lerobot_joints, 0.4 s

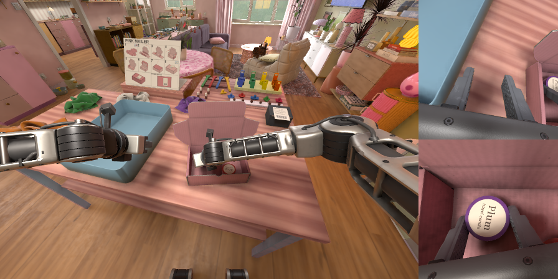R joints 74 15 -108 95 38 -62 -98, 479 16 831, 51 15 -85, 29 -96 0, 54. L joints 83 68 -98 136 36 -69 -103, 437 224 978, 68 -3 -74, -5 -100 -1, 40. Torso joints 441. Base. Head 0 45. Camera 121 0 1317, 71 0 -71, 0 -100 0
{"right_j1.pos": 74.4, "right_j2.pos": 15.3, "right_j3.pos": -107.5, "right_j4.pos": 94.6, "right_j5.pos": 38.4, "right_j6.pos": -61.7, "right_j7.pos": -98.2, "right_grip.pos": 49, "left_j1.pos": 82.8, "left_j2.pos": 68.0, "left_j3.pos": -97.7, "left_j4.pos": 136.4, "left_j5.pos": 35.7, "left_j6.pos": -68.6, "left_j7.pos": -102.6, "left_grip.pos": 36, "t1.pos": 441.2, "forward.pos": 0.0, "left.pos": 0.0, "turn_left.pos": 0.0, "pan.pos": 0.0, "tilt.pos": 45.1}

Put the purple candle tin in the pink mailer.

{"right_j1.pos": 73.5, "right_j2.pos": 14.8, "right_j3.pos": -107.9, "right_j4.pos": 92.9, "right_j5.pos": 37.7, "right_j6.pos": -60.6, "right_j7.pos": -98.3, "right_grip.pos": 62, "left_j1.pos": 82.7, "left_j2.pos": 68.0, "left_j3.pos": -97.7, "left_j4.pos": 136.4, "left_j5.pos": 35.7, "left_j6.pos": -68.5, "left_j7.pos": -102.6, "left_grip.pos": 36, "t1.pos": 441.2, "forward.pos": 0.0, "left.pos": 0.0, "turn_left.pos": 0.0, "pan.pos": 0.1, "tilt.pos": 45.1}
